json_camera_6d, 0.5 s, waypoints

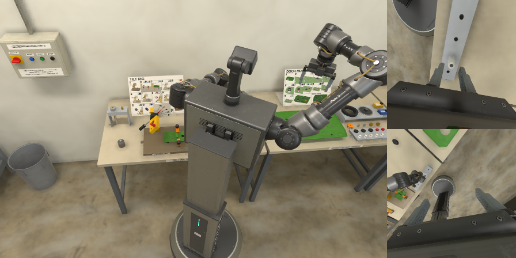R 579 -211 1199, -3 70 71, 88 36 -31, 110. L 320 53 1702, -2 70 71, -11 -71 70, 35. Base. Camera 1341, 3 -70 -71
{"right": {"position": [0.579, -0.211, 1.199], "rotation": [0.475, -0.618, 0.627, 0.880, 0.357, -0.315], "gripper": 0.110}, "left": {"position": [0.320, 0.053, 1.702], "rotation": [-0.993, 0.064, -0.097, -0.114, -0.709, 0.696], "gripper": 0.035}, "base": [0.000, 0.000, 0.000]}

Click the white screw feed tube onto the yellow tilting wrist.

{"right": {"position": [0.578, -0.211, 1.199], "rotation": [0.475, -0.618, 0.627, 0.880, 0.357, -0.315], "gripper": 0.110}, "left": {"position": [0.320, 0.077, 1.726], "rotation": [-0.993, 0.065, -0.096, -0.114, -0.709, 0.696], "gripper": 0.035}, "base": [0.000, 0.000, 0.000]}
